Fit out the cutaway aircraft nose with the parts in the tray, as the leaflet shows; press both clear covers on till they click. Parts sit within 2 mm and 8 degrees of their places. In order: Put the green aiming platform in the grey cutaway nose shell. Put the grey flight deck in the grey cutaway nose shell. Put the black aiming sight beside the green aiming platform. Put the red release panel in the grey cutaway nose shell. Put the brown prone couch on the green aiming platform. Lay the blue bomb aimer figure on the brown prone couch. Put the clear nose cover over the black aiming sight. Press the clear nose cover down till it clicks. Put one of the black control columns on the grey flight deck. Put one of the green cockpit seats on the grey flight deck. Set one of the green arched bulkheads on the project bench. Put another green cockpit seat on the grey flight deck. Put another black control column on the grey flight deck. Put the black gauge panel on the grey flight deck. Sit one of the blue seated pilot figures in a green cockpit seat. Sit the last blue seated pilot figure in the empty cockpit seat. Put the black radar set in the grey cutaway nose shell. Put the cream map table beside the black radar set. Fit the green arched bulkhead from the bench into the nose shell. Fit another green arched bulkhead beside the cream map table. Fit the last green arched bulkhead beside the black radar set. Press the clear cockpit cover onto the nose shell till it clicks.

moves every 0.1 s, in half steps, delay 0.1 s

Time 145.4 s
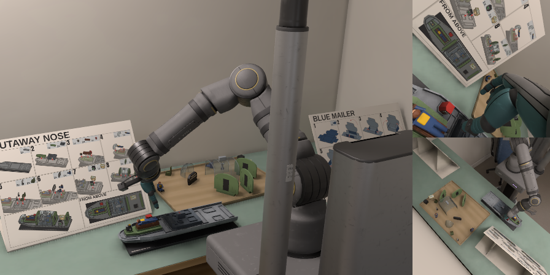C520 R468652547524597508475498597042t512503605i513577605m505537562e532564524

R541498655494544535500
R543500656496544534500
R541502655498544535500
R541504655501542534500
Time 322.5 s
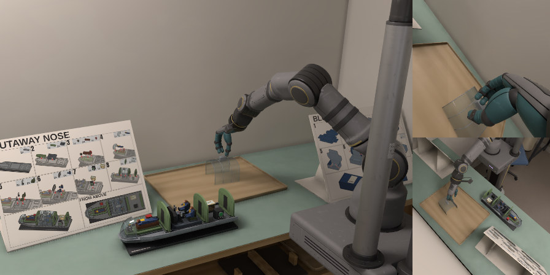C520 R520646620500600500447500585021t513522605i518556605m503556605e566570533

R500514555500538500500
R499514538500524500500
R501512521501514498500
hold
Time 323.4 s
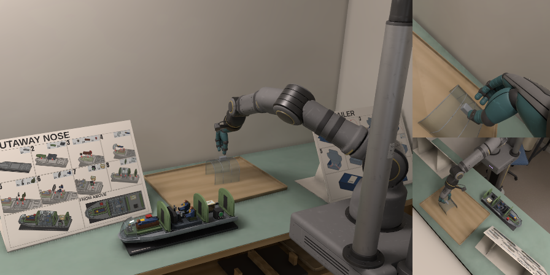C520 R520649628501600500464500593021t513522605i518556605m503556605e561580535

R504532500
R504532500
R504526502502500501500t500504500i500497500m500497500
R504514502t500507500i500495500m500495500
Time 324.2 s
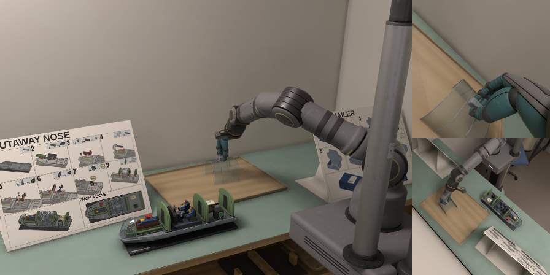C520 R520655628500600501464499593009t513529605i518551606m503551606e560581536

Rt500507497i499496498m500499499
Rt501513495i499492497m501497498
R502498501t502517493i499489496m501495497
R502494501
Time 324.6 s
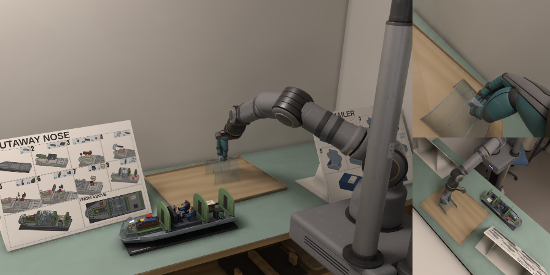C520 R520656628500600501464499593008t513530604i518550605m503551605e560581536

R502486501m500495498
R502476501t501515494
R502468501
R502470501
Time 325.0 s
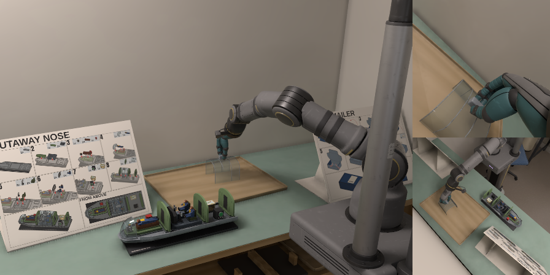C520 R520653628500600501464499593007t513531604i518550605m503551605e561580536

R502476501
hold
hold
hold
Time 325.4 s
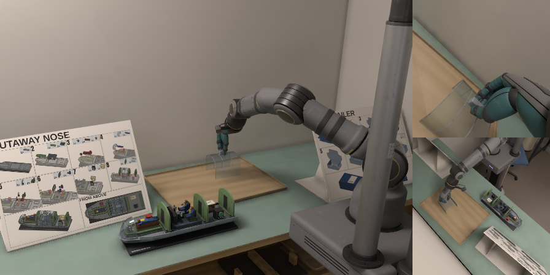C520 R520650628500600501464499593007t513531604i518550605m503551605e561579535

R502498501
hold
R500496500
R500492496
R497484487
R491474469e495486469
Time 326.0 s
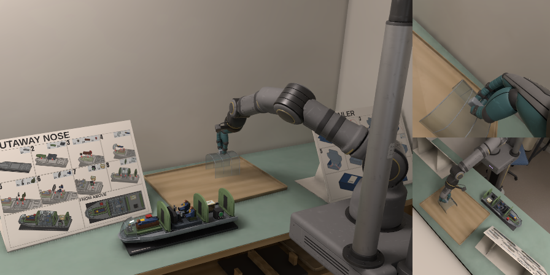C520 R520648626500600501464499593007t513531604i518550605m503551605e561578534

R483466449500498500500e495478451
R473458422e495468428
R466452401502496501500e500462413
R459450380e504462397
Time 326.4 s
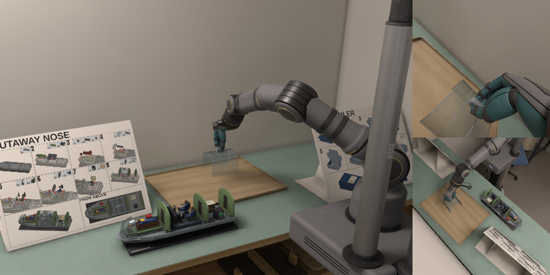C520 R515641613500600501463499593007t513531604i518550605m503551605e561573524

R456450367502496501500e510470389
R452452361500496500500e513478388
R453456359500496500500e516488390
R452458358500496500500
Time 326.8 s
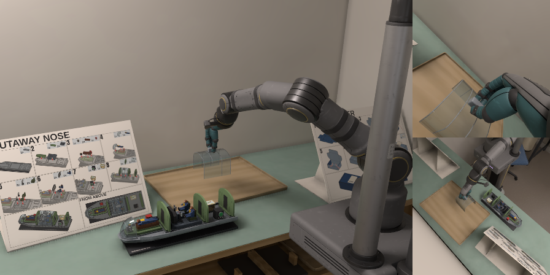C520 R507634592499600502461498592007t513531604i518550605m503551605e563569505

R452462358t502514495m500494498
R452466358502496501500
R450470357
R450476357502496501500
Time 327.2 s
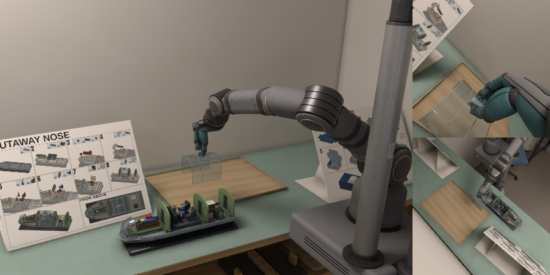C520 R499628567499600503459496591007t513530604i518550605m503550605e567569488

R451482360500496500500
R456494372500496500500e517532437
R463506390499496502500
R472520417
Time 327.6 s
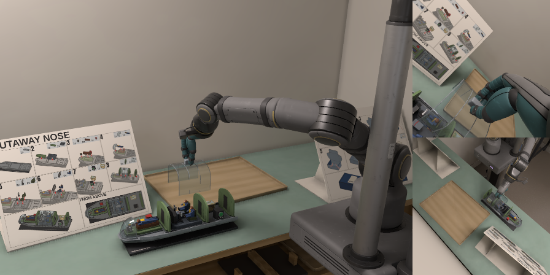C520 R491626544498600504457496590007t513530604i518550605m503550605e570574476

R479532443
R491546469500500500500
R495558487
R501568498
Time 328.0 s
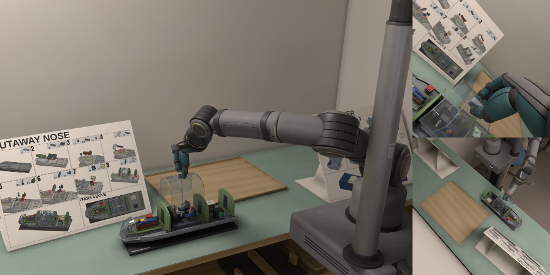C520 R488635536498600504456495590007t513530604i518550605m503550605e570579473

R501572503
R501560503
R501542503
R501520503
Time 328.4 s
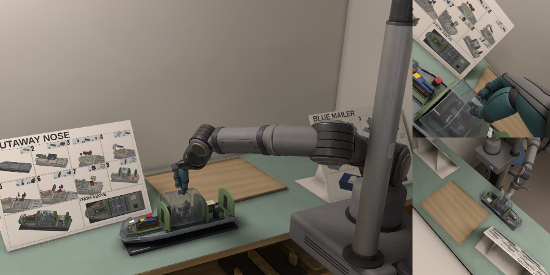C520 R488644536498600504457495590007t513530604i518550605m503550605e569582472

hold
hold
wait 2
Re502490505
Re504474515
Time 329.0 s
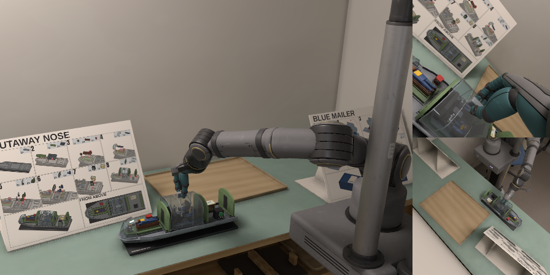C520 R488645536498600504456495590007t513530604i518550605m503550605e568583472

Re504462524
R502498501502498501500e505464522
R503498499507498499500e505482507
R504498495513496497500
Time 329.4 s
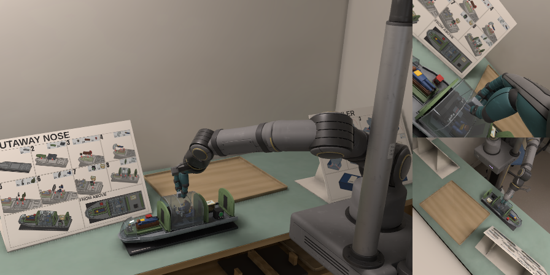C520 R488645536498600504456495590007t513530604i518550605m503550605e569577476

R505500494515496496500
R504502495514496498500e507508486
R503504499
R502504501504498500500
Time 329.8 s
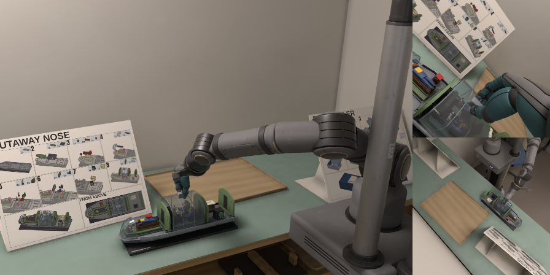C520 R489645536499599513454488588007t513530604i518550605m503550605e570578473

R500504500
R499504497
R498504495497500501500
R499504497496500500500
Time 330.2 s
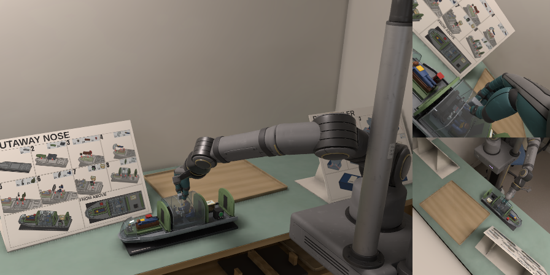C520 R488646535499599514454487588007t513530604i518550605m503550605e570579473

R498504504491500500500
R500504509488500501500
R501506512488500501500
R503508513488500501500t501514496i500489496m501494497
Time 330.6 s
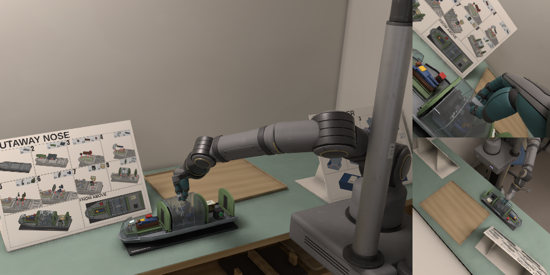C520 R488647535499600509454491588007t513531604i517550605m503550605e569577476

R502506510
R503504508
hold
hold
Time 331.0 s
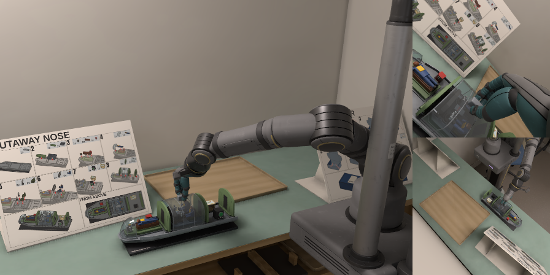C520 R488648537498600505454495588007t513530605i519550605m504550605e569575478

hold
R501506503
R501510503
R501514503
R501518503
R499522502
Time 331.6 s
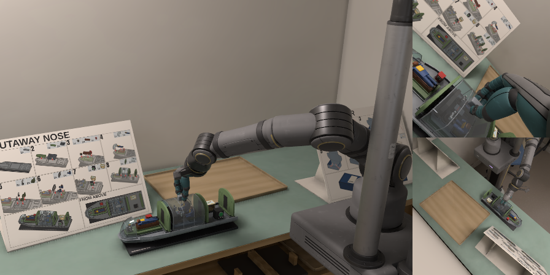C520 R488648537498600505454495588007t513531605i519550605m504550605e569575478

R501524503
R501526503t501516494i499490496m500495498
R500526500
hold
R499526502
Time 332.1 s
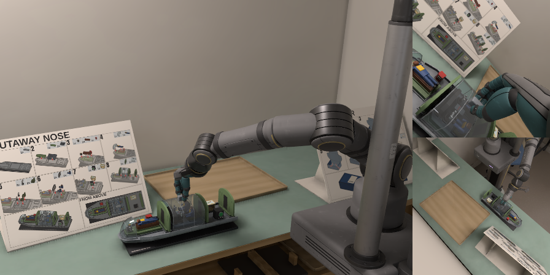C520 R489648537498600504454495588007t513531604i519551605m504551605e568575478

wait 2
R499518502
R499512502
R499504502
R499498502
R499496502
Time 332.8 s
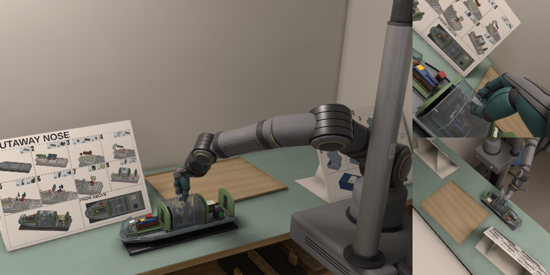C520 R488648537499600504454495589007t513531604i519551605m504551605e569575478

R499494502
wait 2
Rt501512495i499492497m500496498
Rt500504498i500497499m500499499
Rt500499500i500501500m500501500
Rt500499500i500501500m500501500
Rt500499500i500502500m500502500
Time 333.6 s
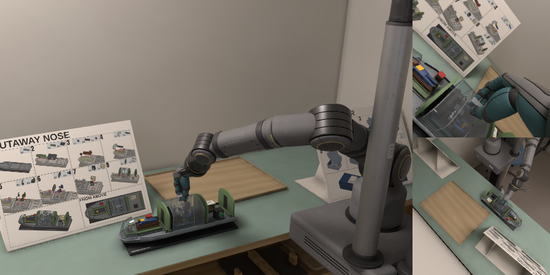C520 R488648537499600505454495588011t513529605i518552606m504552605e569575478

Rt500498500i500502500m500503500
Rt500494500i500505500m500505500
Ri500503500m500503500
hold
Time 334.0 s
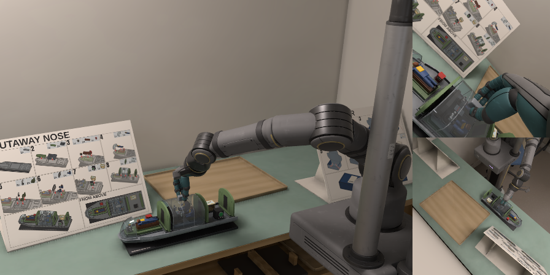C520 R488647537498600505454495588017t512525605i518555605m504556605e569575478

Ri499500500
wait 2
R501498503
R501492503
R502482501
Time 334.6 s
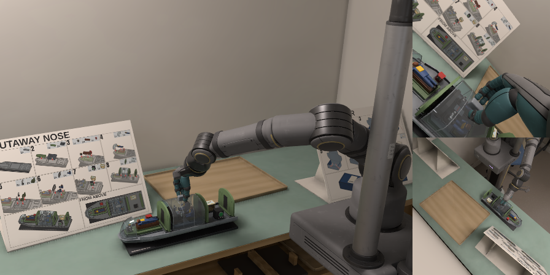C520 R488647537499600505454495588021t512523604i518556605m504556605e569575478

R503468499
R504460495
R505468498e513470515
R504482500e509462531
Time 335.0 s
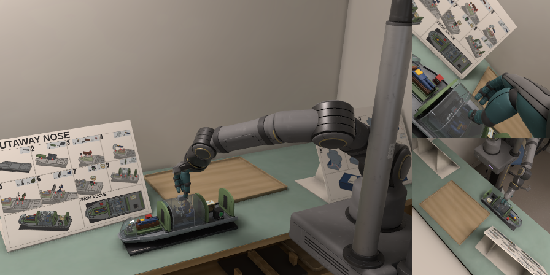C520 R489642536498600505454495588021t512523604i518556605m504556605e571572478

Re505458545
Re504462546
Re504466546
R505488489t500494500i500506500m500506500e512466539
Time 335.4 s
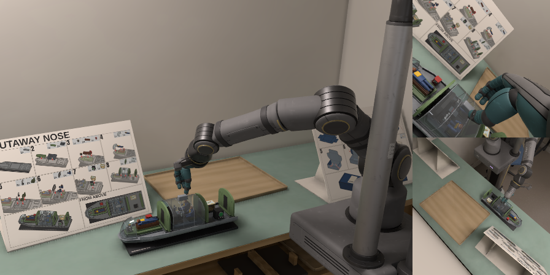C520 R489641536499600505454495588021t512523604i518556605m504556605e572565486

R513470473t500488500i500512500m500511500e526466519
R527450449t500484500i500516500m500516500
R539438425t500482500i500517500m500517500e560456492
R546436411t500485500i500514500m500514500e568454498
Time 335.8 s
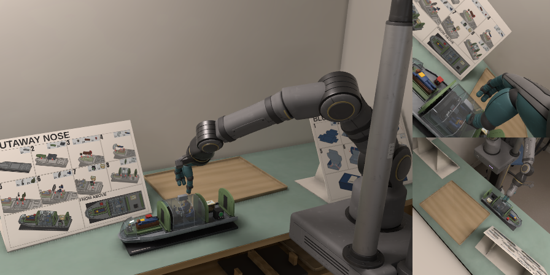C520 R491636530498600505453495588046t512510605i518569606m504569606e579559487

R549438406e566454510
R545448413e557464510
R540458424
R530474443
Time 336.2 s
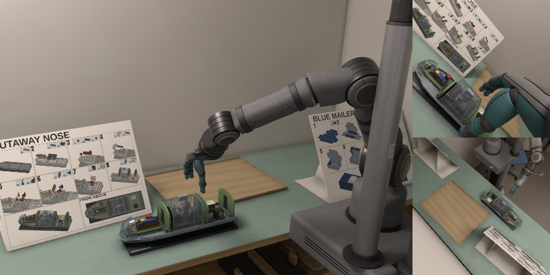C520 R500625513498600505454494588070t512498605i518580606m503580605e589552489

R521486461
R512494479
hold
hold
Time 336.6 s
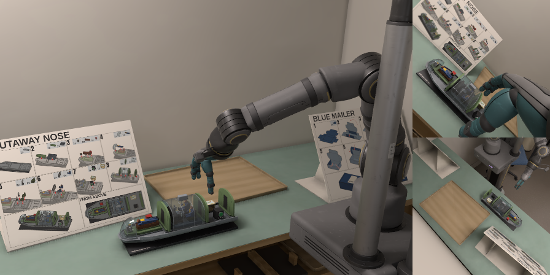C520 R503623507498600505454494588070t512498605i518580606m503580605e592551489

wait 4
R500500504
hold
hold
hold
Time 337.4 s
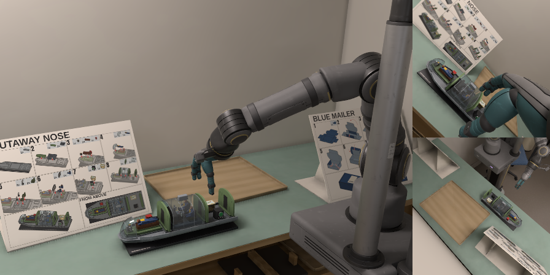C520 R502623508498600505454495588070t512498605i518580606m503580605e592551489

hold
hold
hold
hold
